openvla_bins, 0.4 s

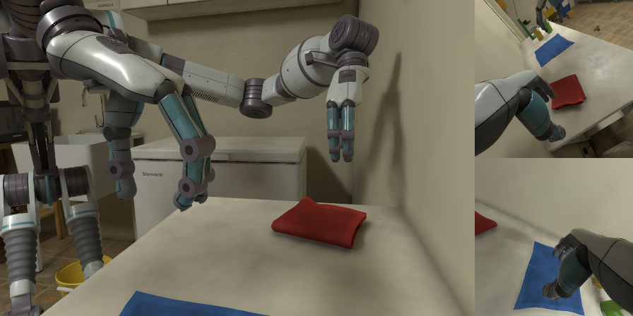R -86 29 356, 9 99 14, 86 -1 -50, 74, tips 21 11 153, 30 105 155, 6 105 155. L 221 -25 708, 8 96 28, 32 -29 90, 76, tips 21 -10 153, 30 -106 155, 6 -107 154. Camera 259, -3 -98 -19

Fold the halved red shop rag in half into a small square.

128 128 128 128 128 128 160 128 128 128 128 128 128 128 128 128 132 105 134 108 86 125 186 128 129 128 128 127 128 128 127 128
